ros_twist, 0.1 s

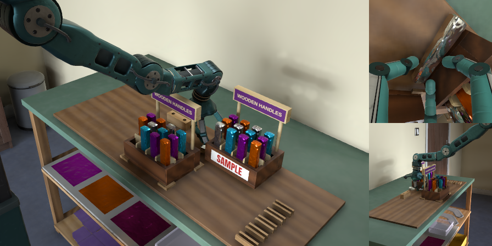R 600 -60 46, 2 -37 -93, 5 -93 37, 46, tips 0 -31 152, 27 15 153, -27 16 152. Base. Camera -260 -766 834, 60 58 -55, 70 -71 2

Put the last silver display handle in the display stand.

twist: {linear: {x: -0.006, y: 0.000, z: -0.021}, angular: {x: 0.00, y: 0.00, z: 0.00}}
gripper: {position: 0.046}
thumb: {thumb_x: 0.000, thumb_y: 0.000, thumb_z: 0.000}
index: {index_x: 0.000, index_y: 0.000, index_z: 0.000}
middle: {middle_x: 0.000, middle_y: 0.000, middle_z: 0.000}
cmd_vel: {linear: {x: 0.000, y: 0.000}, angular: {z: 0.00}}
